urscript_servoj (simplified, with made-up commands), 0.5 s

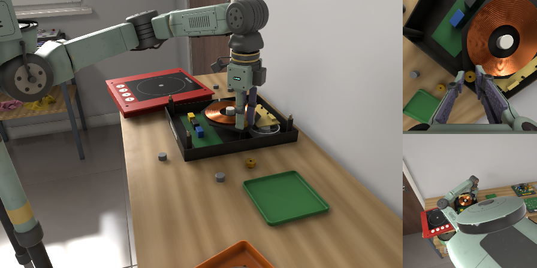R joints -5 95 79 98 83 101 162, 592 -360 71, 0 0 -100, 97 23 0, 22. Torso joints 610. Base. Camera 15 -794 441, 61 62 -50, 70 -72 -3
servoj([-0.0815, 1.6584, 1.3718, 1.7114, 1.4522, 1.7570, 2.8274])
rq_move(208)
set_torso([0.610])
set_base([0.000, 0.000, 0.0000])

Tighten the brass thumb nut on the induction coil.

servoj([-0.0867, 1.6802, 1.3918, 1.7126, 1.4327, 1.7332, 2.2893])
rq_move(176)
